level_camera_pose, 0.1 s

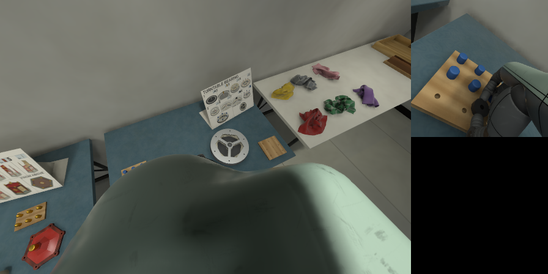R -397 879 150, 0 100 0, -32 0 95, 14, tips 23 32 128, 24 78 130, 8 52 86, -13 48 75. Base. Camera 1678, 0 89 46, 100 0 0
R401720288500600500468500595014t500500500i500500500m500500500r500500500 B500500500

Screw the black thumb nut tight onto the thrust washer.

R403715290500600500469500595000t500506499i501493498m500500496r500500497
